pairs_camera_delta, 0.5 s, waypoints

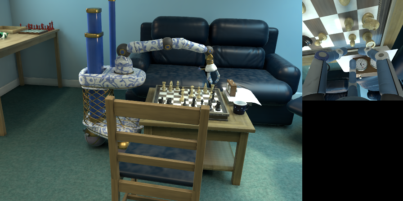R 492 -150 2304, 20 93 31, 69 -36 63, 30, tips 0 -23 146, 20 12 146, -20 12 146. Base. Camera 839, 3 -93 -36

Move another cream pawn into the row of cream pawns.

position x=-25 y=+46 z=-88 rotation rx=+1.0 ry=+6.4 rz=+7.3 grip=-5 thumb thumb_x=+0 thumb_y=+0 thumb_z=+1 index index_x=-1 index_y=+0 index_z=+0 middle middle_x=+0 middle_y=+0 middle_z=+0 | base forward=+0 left=+0 turn_left=+0.0
